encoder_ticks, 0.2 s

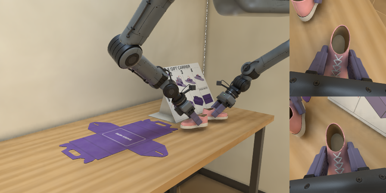R joints 44 28 -86 62 -34 14 -156, 459 -61 46, 2 69 -72, 100 -3 0, 42. L joints 18 35 -58 85 -42 -9 -166, 357 67 48, 5 -65 -76, -100 -8 0, 43. Torso joints 616. Base. Camera -767 515 450, 96 -17 -24, -17 -98 0
2544,2366,1073,2756,1659,2212,271,42,2254,2450,1387,3011,1566,1943,161,43,616,0,0,2048

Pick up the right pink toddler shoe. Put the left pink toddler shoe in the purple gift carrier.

2503,2434,1131,2899,1703,2101,361,33,2207,2491,1416,3116,1625,1877,252,34,616,0,0,2048
